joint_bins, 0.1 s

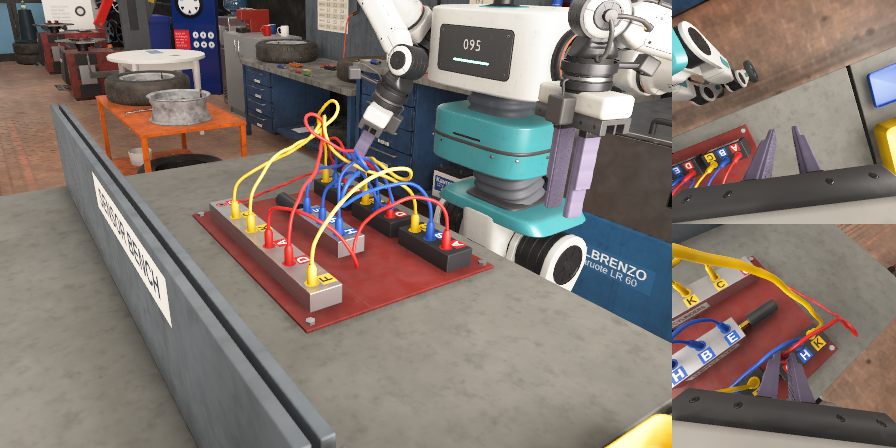R joints 130 1 -126 118 -77 68 -32, 380 -96 969, 28 -34 -90, -74 -67 2, 13. L joints 112 86 -93 122 102 -105 -156, 331 389 1049, 0 0 -100, 24 97 0, 30. Torso joints 386. Base. Camera 1006 834 1342, -49 -77 -41, -84 54 1

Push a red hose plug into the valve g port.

128 128 128 128 128 128 128 0 128 128 128 128 128 128 128 59 128 128 128 128
